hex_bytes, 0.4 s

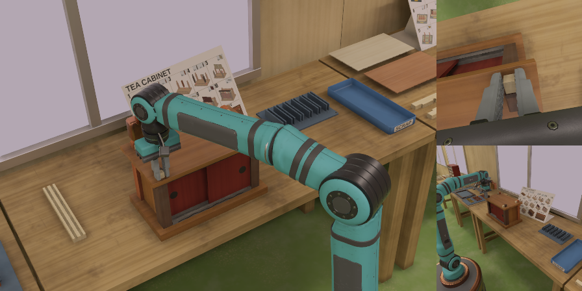R -205 1009 1247, 0 100 0, -85 0 -53, 16. Base. Camera 2042, -3 59 80, 100 5 0

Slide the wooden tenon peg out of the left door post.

87C7FD7FC804807800FFF800800800
